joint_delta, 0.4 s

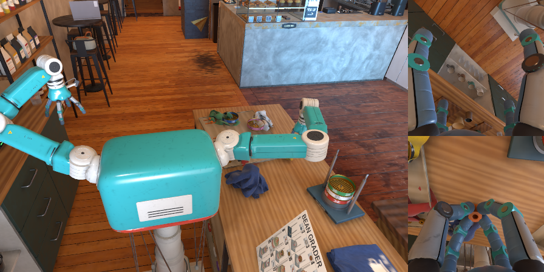R joints 105 136 -109 98 -81 91 14, 186 -686 261, 0 1 -100, -84 55 0, 11, tips 0 -12 123, 11 0 122, 0 12 122, -14 0 123. L joints 103 92 -61 108 -57 115 -42, 332 374 462, 0 0 -100, 0 -100 0, 126, tips 0 73 123, 73 0 123, 0 -73 123, -73 0 123. Torso joints 537. Base. Camera -758 7 1073, 79 -18 -59, -21 -98 2

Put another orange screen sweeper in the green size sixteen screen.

R456540551362504541422489t499509496i492500496m496486493r517500491 B500500500
